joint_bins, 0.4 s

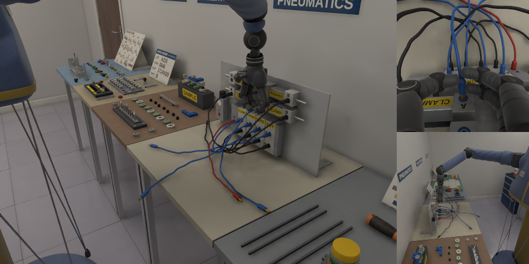R joints 98 48 -117 88 -67 4 51, 836 -429 194, 5 0 -100, 18 98 1, 5, tips 0 -17 159, 15 6 161, -15 15 161. Torso joints 874. Base. Camera 41 -1212 639, 51 74 -43, 82 -58 -3

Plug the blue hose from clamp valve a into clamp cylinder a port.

126 126 128 123 129 129 126 0 128 128 128 128 128 128 128 128 128 128 128 128 128
